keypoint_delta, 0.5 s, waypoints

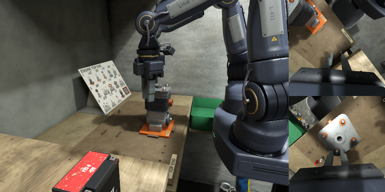R 39 207 855, 0 100 0, -74 0 -67, 21. L 10 191 577, 0 100 1, 45 1 -89, 26. Base. Camera 1242, 0 31 95, 100 1 0

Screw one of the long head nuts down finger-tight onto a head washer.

R501499500455500511543500488 L500500500 B500500500
